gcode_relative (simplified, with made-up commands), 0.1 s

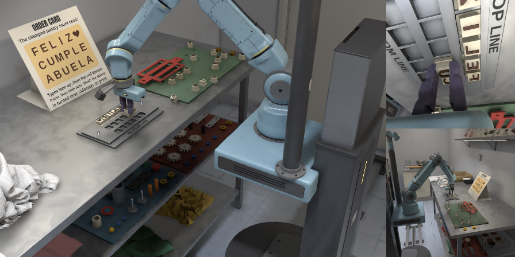R 519 224 889, 0 0 -100, 100 1 0, 17. Base. Camera -457 1304 1739, 46 -70 -55, -84 -54 -1

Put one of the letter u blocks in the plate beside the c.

G91 G1 X-0.5 Y0.0 Z-0.5 A0.0 B0.0 C0.0 S10.0
